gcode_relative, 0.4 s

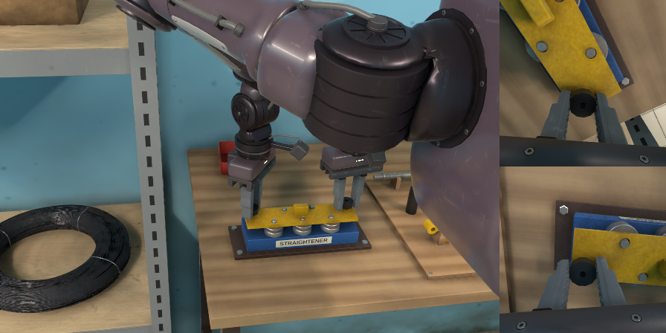R 475 30 74, -1 0 -100, -13 99 0, 26. L 487 221 75, 0 0 -100, -79 62 0, 25. Base. Camera -343 430 656, 84 -21 -50, -22 -98 3

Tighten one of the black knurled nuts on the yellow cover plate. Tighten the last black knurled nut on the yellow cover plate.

T1 G91 G1 X0.0 Y0.0 Z0.0 A0.0 B0.0 C0.0 S46.3
T2 G91 G1 X-1.0 Y-0.1 Z0.0 A0.0 B0.0 C0.3 S44.0
